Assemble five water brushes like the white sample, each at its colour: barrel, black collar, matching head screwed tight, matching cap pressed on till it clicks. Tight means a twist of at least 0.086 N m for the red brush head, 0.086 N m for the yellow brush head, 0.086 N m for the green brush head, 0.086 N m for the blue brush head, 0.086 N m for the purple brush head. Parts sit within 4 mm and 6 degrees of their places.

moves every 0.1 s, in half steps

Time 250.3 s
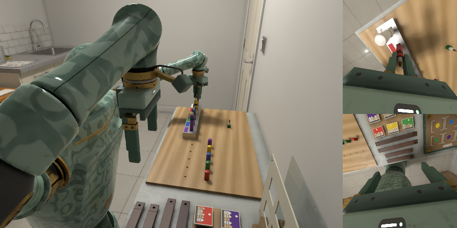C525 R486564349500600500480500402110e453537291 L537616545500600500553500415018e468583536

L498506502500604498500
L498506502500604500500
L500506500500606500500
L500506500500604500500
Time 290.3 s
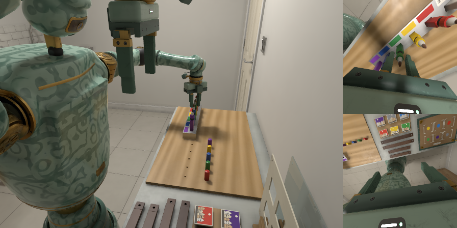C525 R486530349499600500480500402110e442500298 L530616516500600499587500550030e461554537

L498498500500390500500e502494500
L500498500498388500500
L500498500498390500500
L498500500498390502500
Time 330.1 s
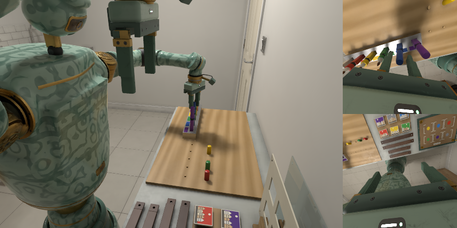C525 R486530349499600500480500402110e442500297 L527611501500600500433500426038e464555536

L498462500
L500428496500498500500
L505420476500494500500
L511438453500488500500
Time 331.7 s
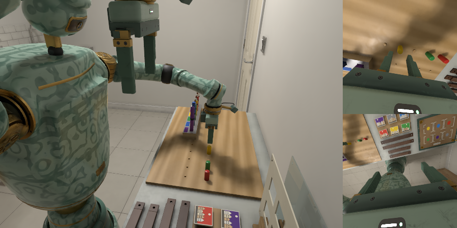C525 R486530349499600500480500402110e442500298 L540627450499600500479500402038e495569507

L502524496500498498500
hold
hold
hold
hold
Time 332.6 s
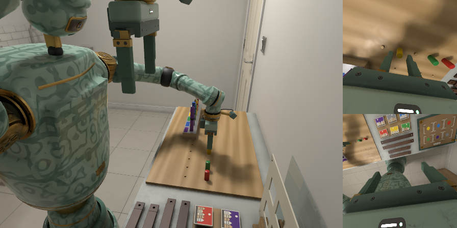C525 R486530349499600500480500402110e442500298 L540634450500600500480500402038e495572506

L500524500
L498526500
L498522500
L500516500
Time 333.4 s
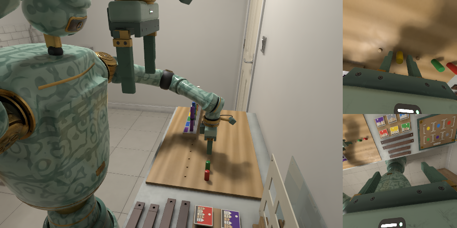C525 R486530349499600500480500402110e442500298 L540640449500600500480500402037e494576505

hold
hold
hold
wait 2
L500468500
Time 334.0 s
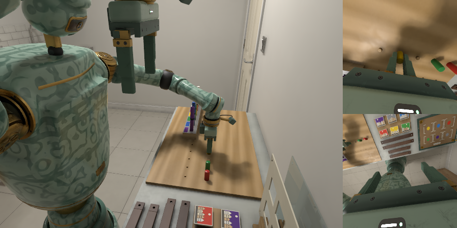C525 R486530349499600500480500402110e442500298 L540639450500600500480500402017e494576505

L500434504
L495414520
L492410541
L494418562
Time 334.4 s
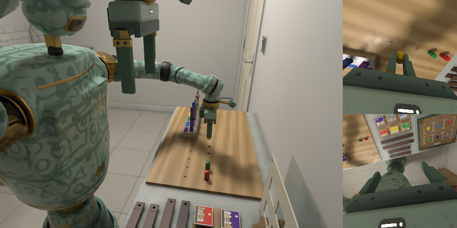C525 R486530349499600500480500402110e442500298 L539621456501600500480500402017e493567510

L493428579
L489440587
L489446593
L490450597
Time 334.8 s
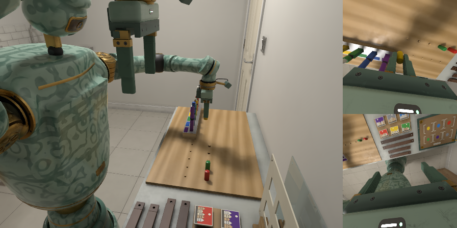C525 R486530349499600500480500402110e442500298 L538608475500600500480500402017e484559522

L490456597
L490460599
L490462601
L490468603
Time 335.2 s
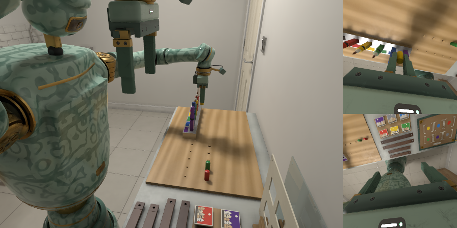C525 R486530349499600500480500402110e442500298 L536600494500600500480500402017e474555530

L490472603
L490478603500500500500
L490484603
L490496597
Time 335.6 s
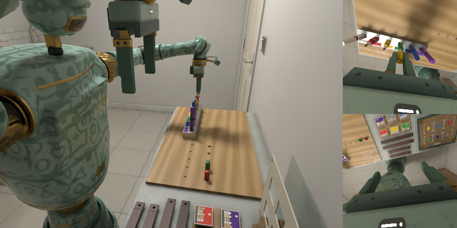C525 R486530349499600500480500402110e442500298 L534595519500600499480499402017e465552535

L491508585
L493518558
L496522532
L499516512
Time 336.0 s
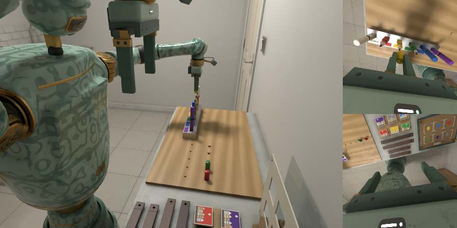C525 R486530349499600500480500402110e442500298 L533599530500600500480500402017e461552537

hold
hold
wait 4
L502502498
L504508498
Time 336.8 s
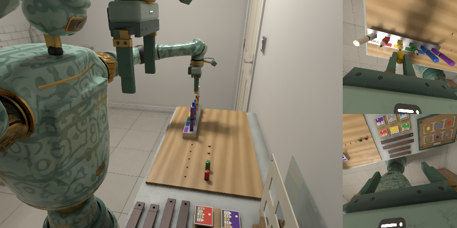C525 R486530349499600500480500402110e442500298 L533600530500600500480500402017e461552537

L504516498
L500522500
L498528500
L498530500
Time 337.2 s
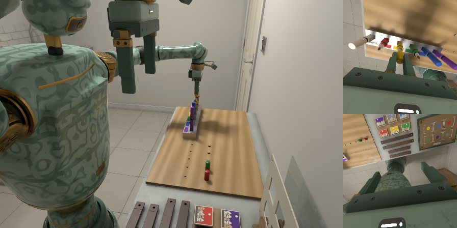C525 R486530349499600500480500402110e442500298 L533605530500600500480500402017e461553537

L500524500
L500518500
L500516500
L500514500
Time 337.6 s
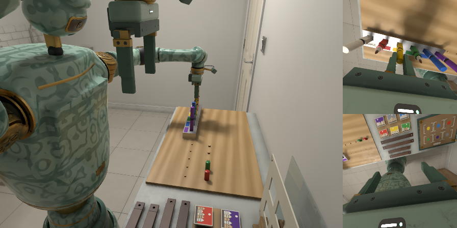C525 R486530349499600500480500402110e442500298 L534610530500600500480500402017e461554537

L500512500
L498514500
L500518500
L500522500
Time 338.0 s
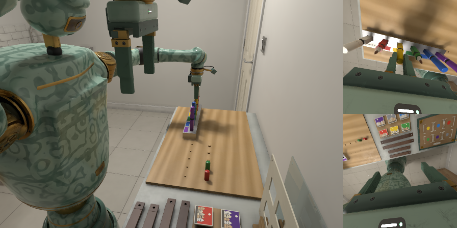C525 R485530348499600500480500402110e442500298 L533610530501600500480500402017e461554537

hold
L500524500
hold
hold
hold
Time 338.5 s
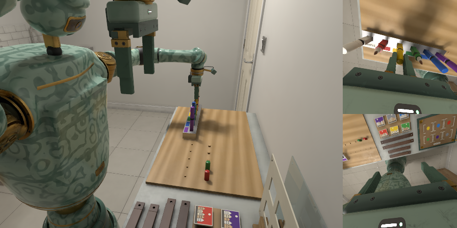C525 R485530348499600500480500402110e442500298 L534610530501600500480500402017e461554537

L498510500
L498500500
L500492500
L500488500
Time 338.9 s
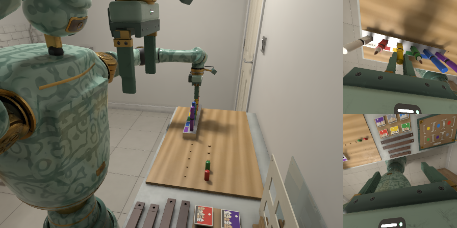C525 R486530349499600500480500402110e442500298 L534610530500600500480500402017e461554537

hold
hold
L500498500
hold
hold
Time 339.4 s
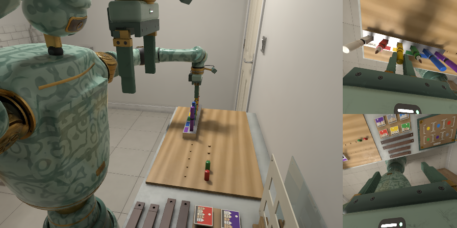C525 R486530349499600500480500402110e442500298 L534609530500600500480500402017e461554537

hold
L498476500
L498454500
L498454500
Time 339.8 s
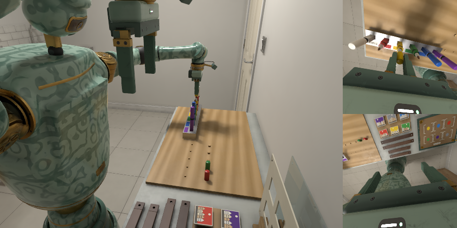C525 R486530349499600500480500402110e442500298 L534602530500600500480500402017e461553537

L498466500
L500482500
hold
hold
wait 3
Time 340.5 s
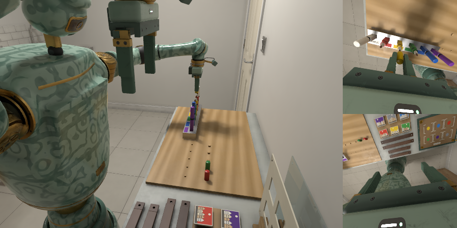C525 R486530349499600500480500402110e442500298 L534599530500600500480500402017e462552537

hold
L498502500
L498508500
L500516500
L500522500
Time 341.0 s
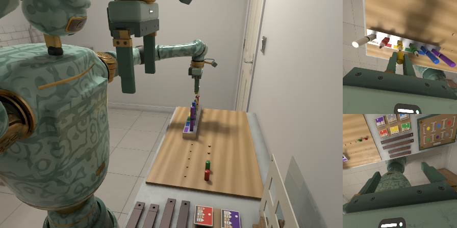C525 R486530349499600500480500402110e442500298 L534601530500600500480500402017e462553537

L500530500
L500534500
L500528500
L498522500
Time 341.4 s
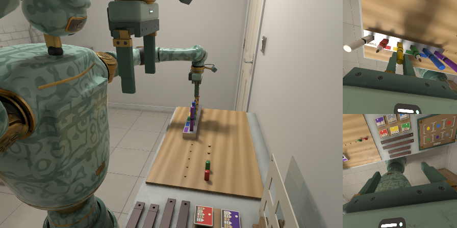C525 R486530349499600500480500402110e442500298 L534608530500600500480500402017e461554537

L498516498
L500514500
L500512500
L498514500
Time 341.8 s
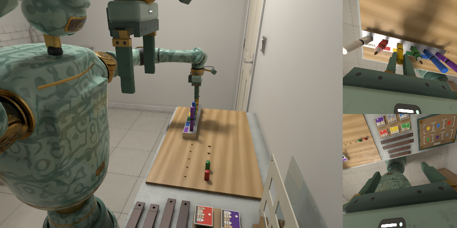C525 R486530348499600500480500402110e442500298 L534610530500600500480500402017e461554537

L498518500
L500522500
hold
L500524500
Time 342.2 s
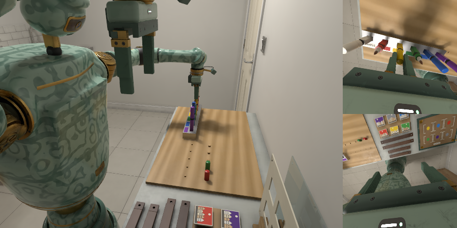C525 R485530348499600500480500402110e442500298 L533610530501600500480500402017e461554537

hold
hold
hold
L500510500
L500500500
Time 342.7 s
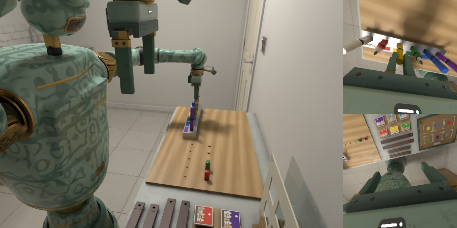C525 R486530348499600500480500402110e442500297 L534611530500600500480500402017e461554537

L500494500
L498488500
hold
hold
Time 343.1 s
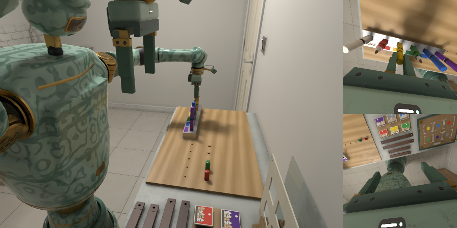C525 R486530349499600500480500402110e442500298 L533609530500600500480500402017e461554537

hold
hold
hold
L498474500
L500450500
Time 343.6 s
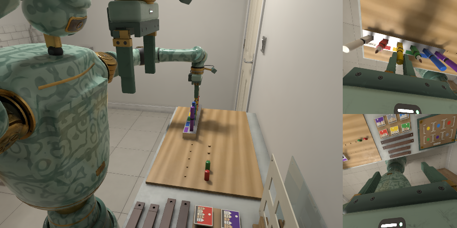C525 R486530349499600500480500402110e442500298 L533607530500600500480500402017e461554537

L498450500
L498462500
L500478500
hold
